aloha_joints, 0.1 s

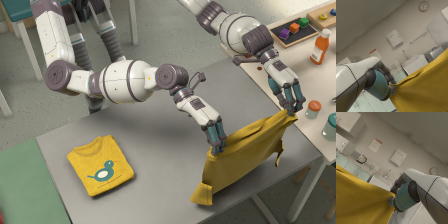R joints 99 17 -50 71 10 -58 46, 1080 -66 380, 59 -2 -81, 81 -2 59, 0, tips 22 52 152, 29 72 154, 5 69 154. L joints 91 21 -28 71 19 -52 19, 1088 223 378, 58 -2 -81, -81 3 -58, 0, tips 21 -50 152, 30 -70 154, 6 -68 153. Torso joints 420. Base. Camera 1600 -558 1432, -53 33 -78, 53 85 -1
[1.594, 0.361, -0.483, 1.234, 0.331, -0.915, 0.336, 0.00, 0.021, -0.050, 0.152, 0.030, -0.070, 0.154, 0.006, -0.068, 0.153, 1.736, 0.293, -0.867, 1.235, 0.167, -1.016, 0.805, 0.00, 0.022, 0.052, 0.152, 0.029, 0.072, 0.154, 0.005, 0.069, 0.154, 0.420, 0.000, 0.000, 0.000]

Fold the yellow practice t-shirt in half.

[1.622, 0.349, -0.474, 1.214, 0.312, -0.870, 0.333, 0.00, 0.026, -0.077, 0.139, 0.030, -0.051, 0.146, 0.007, -0.061, 0.149, 1.759, 0.280, -0.851, 1.215, 0.133, -0.982, 0.811, 0.00, 0.025, 0.079, 0.139, 0.029, 0.050, 0.145, 0.006, 0.061, 0.150, 0.420, 0.000, 0.000, 0.000]
